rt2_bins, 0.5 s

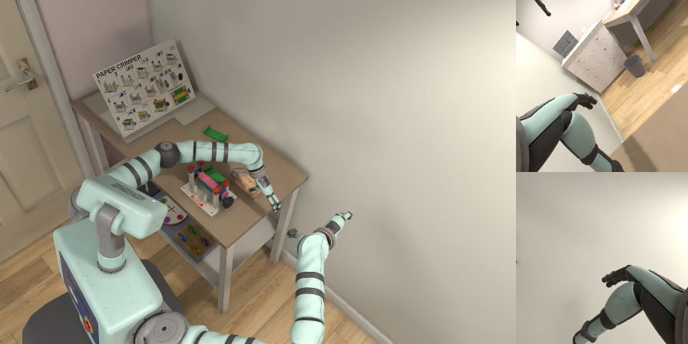R 646 -245 313, 48 8 -88, 87 13 48, 81, tips 13 -10 103, 18 89 104, 3 90 105. L 638 64 90, 0 0 -100, -17 99 0, 81, tips 13 25 95, 18 -103 95, 3 -104 96. Base. Camera -9 -552 1363, 44 45 -78, 79 -61 9

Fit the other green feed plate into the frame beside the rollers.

0 129 130 128 127 128 128 0 128 128 128 128 128 128 128 128 128 129 129 127 128 128 128 0 128 128 128 128 128 128 128 128 128 159 217 143
